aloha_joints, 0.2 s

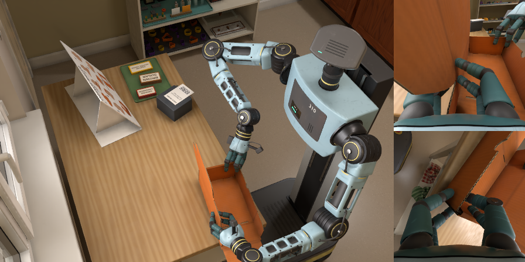R joints 78 49 -113 139 27 -59 72, 351 -52 50, 42 37 -83, 67 49 56, 5, tips 20 -16 128, 19 5 124, -19 24 131, -19 -16 128. L joints 21 22 -7 73 99 -86 1, 511 130 85, 8 -97 -24, -100 -6 -6, 0, tips 19 -1 127, 19 -13 130, -19 -10 132, -19 2 128. Torso joints 665. Base. Camera 900 776 1477, -27 -57 -77, -91 41 1
[0.372, 0.381, -0.127, 1.278, 1.729, -1.502, 0.011, 0.00, 0.019, -0.001, 0.127, 0.019, -0.013, 0.130, -0.019, -0.010, 0.132, -0.019, 0.002, 0.128, 1.360, 0.851, -1.977, 2.428, 0.479, -1.032, 1.255, 0.04, 0.020, -0.016, 0.128, 0.019, 0.005, 0.124, -0.019, 0.024, 0.131, -0.019, -0.016, 0.128, 0.665, 0.000, 0.000, 0.000]

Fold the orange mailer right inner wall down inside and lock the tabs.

[0.376, 0.382, -0.134, 1.257, 1.717, -1.503, 0.004, 0.00, 0.018, -0.015, 0.118, 0.019, 0.017, 0.111, -0.019, 0.025, 0.108, -0.019, -0.022, 0.111, 1.397, 0.808, -1.950, 2.395, 0.618, -1.063, 1.231, 0.05, 0.020, -0.018, 0.128, 0.019, 0.006, 0.124, -0.019, 0.025, 0.131, -0.019, -0.017, 0.128, 0.664, 0.000, 0.000, 0.000]
